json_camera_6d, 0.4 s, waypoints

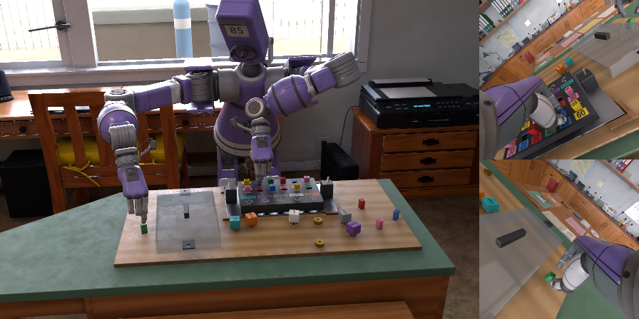R -268 153 1415, 2 91 41, 34 38 -86, 12, tips 15 28 124, 15 66 125, 7 43 74, -10 40 66. L 60 65 1610, 2 93 37, -11 -37 92, 0, tips 16 -36 123, 16 -56 125, 7 -45 63, -10 -43 56. Base. Camera 1633, -2 -91 -41
{"right": {"position": [-0.268, 0.153, 1.415], "rotation": [0.939, -0.158, 0.304, 0.342, 0.380, -0.860], "gripper": 0.012, "thumb": [0.015, 0.028, 0.124], "index": [0.015, 0.066, 0.125], "middle": [0.007, 0.043, 0.074], "ring": [-0.010, 0.040, 0.066]}, "left": {"position": [0.060, 0.065, 1.610], "rotation": [-0.994, 0.060, -0.091, -0.107, -0.369, 0.923], "gripper": 0.000, "thumb": [0.016, -0.036, 0.123], "index": [0.016, -0.056, 0.125], "middle": [0.007, -0.045, 0.063], "ring": [-0.010, -0.043, 0.056]}, "base": [0.000, 0.000, 0.000]}

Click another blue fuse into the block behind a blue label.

{"right": {"position": [-0.268, 0.155, 1.414], "rotation": [0.940, -0.159, 0.303, 0.342, 0.381, -0.859], "gripper": 0.012, "thumb": [0.015, 0.028, 0.124], "index": [0.015, 0.066, 0.125], "middle": [0.007, 0.044, 0.074], "ring": [-0.010, 0.040, 0.066]}, "left": {"position": [0.060, 0.065, 1.611], "rotation": [-0.994, 0.066, -0.087, -0.106, -0.381, 0.919], "gripper": 0.000, "thumb": [0.019, -0.065, 0.109], "index": [0.022, -0.027, 0.109], "middle": [0.007, -0.045, 0.063], "ring": [-0.010, -0.043, 0.056]}, "base": [0.000, 0.000, 0.000]}
